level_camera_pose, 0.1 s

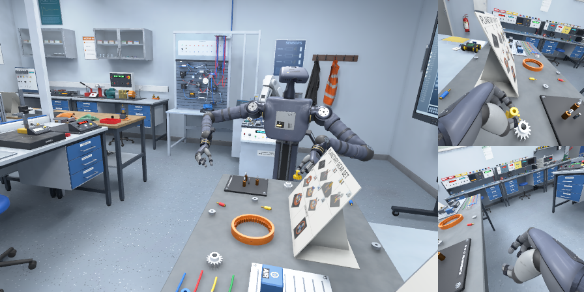R -45 507 1368, 48 64 -59, -77 0 -63, 12, tips 15 28 124, 15 66 126, 6 44 74, -10 41 66, -21 39 59. L 412 468 1194, -71 71 -5, -7 0 100, 6, tips 15 -31 124, 16 -60 125, 7 -45 63, -10 -42 57, -22 -42 51. Base. Camera 562, 1 28 96, 100 -3 0
R489627592548564441423500437012t500500500i500500500m500500500r500500500l500500500 L603617548429571495493500600006t500500500i500500500m500500500r500500500l500500500 B500500500

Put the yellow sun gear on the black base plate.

Rm500499499 L590614549429571502503500600000t502489497i502511497m500500499r499500500
